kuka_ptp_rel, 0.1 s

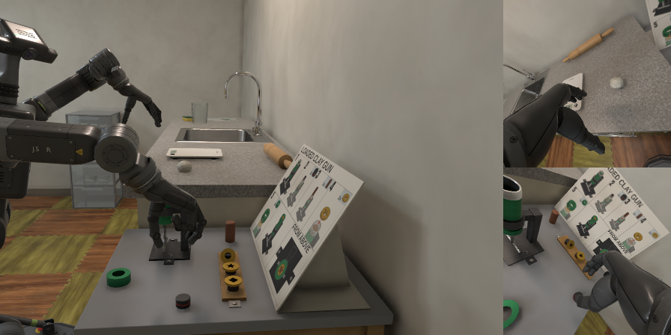R joints 64 113 -60 94 115 -50 -21, 364 -617 123, 0 1 -100, 100 0 0, 49, tips 15 15 124, 24 79 126, 7 79 125, -10 41 66, -21 39 60. L joints 131 18 -83 107 86 -96 89, 436 -12 283, 0 0 -100, -100 0 0, 96, tips 15 12 123, 21 -106 124, 4 -106 125, -13 -107 122, -28 -104 102. Torso joints 178. Camera 157 -1300 437, 47 85 -23, 88 -48 3

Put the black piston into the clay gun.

R: PTP_REL {A1 0.48, A2 -1.88, A3 -2.86, A4 -3.23, A5 1.55, A6 1.43, A7 -3.47}
R: GRIP(49.2)
